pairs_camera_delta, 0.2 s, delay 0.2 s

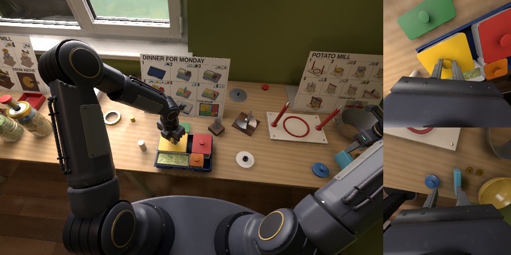R 635 82 716, 0 54 84, 98 -17 11, 46. L -84 56 826, 0 55 84, 82 48 -31, 23. Base. Head 5 57. Camera 798, 0 -54 -84

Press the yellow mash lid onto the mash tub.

R: position x=+0 y=+0 z=+0 | L: position x=+0 y=-3 z=+1 rotation rx=-0.1 ry=-0.1 rz=+0.0 grip=+11 | base forward=+0 left=+0 turn_left=+0.0 | head pan=+0.2 tilt=+0.0
